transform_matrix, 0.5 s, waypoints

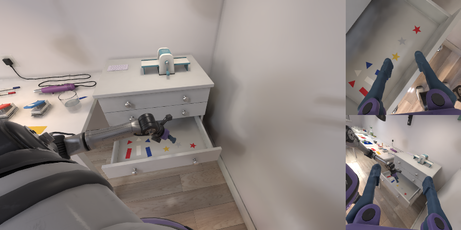R 437 -107 1113, 5 99 -15, 100 -6 -4, 100. L 467 329 659, 49 -8 -87, 7 -99 14, 54. Camera 108 48 1242, 60 42 -68, 57 -82 0
right matrix: 0.053 0.997 0.053 0.437 0.145 -0.060 0.988 -0.107 0.988 -0.044 -0.147 1.113; gripper: 0.100
left matrix: 0.867 0.074 0.492 0.467 0.132 -0.988 -0.085 0.329 0.480 0.139 -0.866 0.659; gripper: 0.054

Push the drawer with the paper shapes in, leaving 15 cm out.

left matrix: 0.913 0.033 0.407 0.375 0.159 -0.947 -0.280 0.235 0.376 0.320 -0.870 0.634
